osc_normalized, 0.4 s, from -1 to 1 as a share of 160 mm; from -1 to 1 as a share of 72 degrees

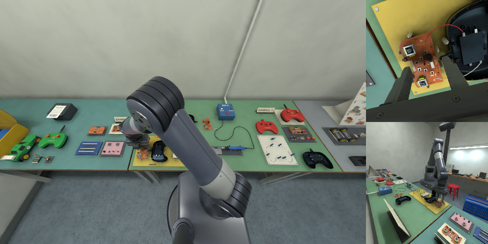R 308 391 64, -1 -1 -100, -1 -100 1, 51. Base. Head 0 54. Camera 13 156 740, 58 0 -81, 0 -100 0

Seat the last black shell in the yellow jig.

[0.295, -0.387, 0.227, 0.000, 0.000, 0.000, 0.24, 0.000, 0.000, 0.000, 0.000, 0.000]
